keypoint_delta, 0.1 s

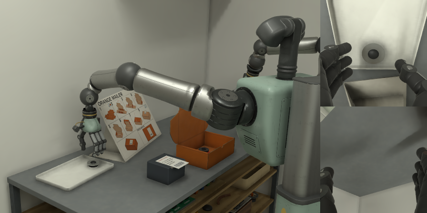R 433 501 1937, -12 94 32, -93 1 -37, 126, tips 0 -76 145, 23 73 147, 0 74 147, -23 74 147. L -285 638 1588, 0 100 -1, -80 0 60, 69, tips 0 44 145, 23 -42 146, 0 -43 147, -23 -42 146. Base. Camera 721, 1 27 96, 100 -2 0

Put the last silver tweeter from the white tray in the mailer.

R500500500500500500500500500t500500500i500500500m500500500r500500500 L503516505497499503504499497t500500500i500500500m500499500r500500500 B500500500
